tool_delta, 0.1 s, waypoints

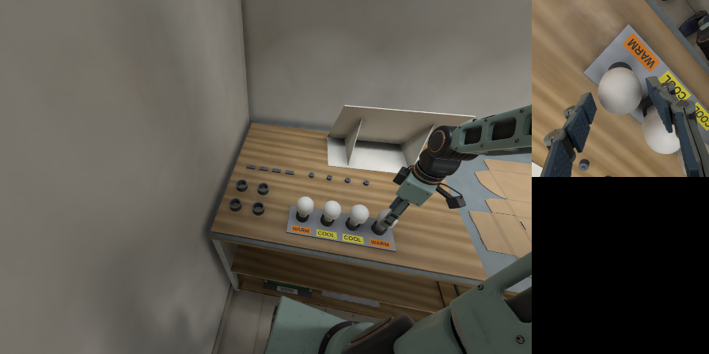R 377 570 334, -1 100 1, -66 0 -75, 66. Base. Camera 693, 0 77 64, 100 0 0

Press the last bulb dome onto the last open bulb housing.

R506507450499500500500 B500500500
